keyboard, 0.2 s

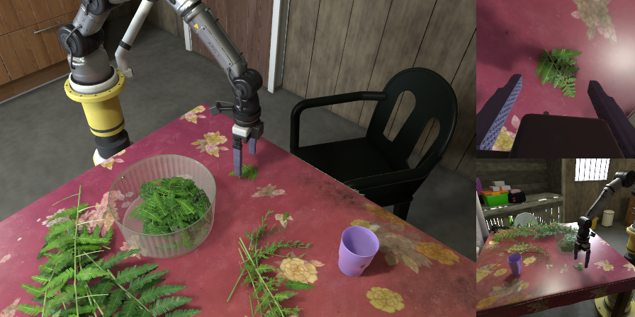R 22 724 747, 0 100 0, -43 0 -90, 80. Camera 768, 0 69 72, 100 0 0

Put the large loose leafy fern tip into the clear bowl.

> d1 f7 e1 x2
